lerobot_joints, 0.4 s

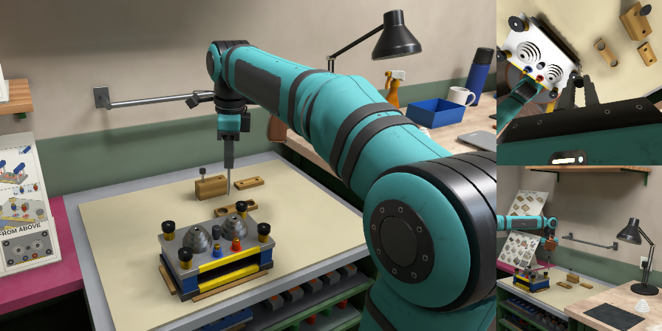R joints 27 -7 99 0 88 113, 527 -239 219, 0 0 -100, 64 -77 0, 17. Camera 8 333 601, 56 -69 -45, -77 -64 4
{"j1.pos": 27.2, "j2.pos": -7.1, "j3.pos": 98.8, "j4.pos": -0.1, "j5.pos": 88.0, "j6.pos": 113.4, "grip.pos": 15}

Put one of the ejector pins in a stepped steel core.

{"j1.pos": 25.0, "j2.pos": -14.6, "j3.pos": 104.4, "j4.pos": 0.0, "j5.pos": 90.3, "j6.pos": 115.5, "grip.pos": 0}
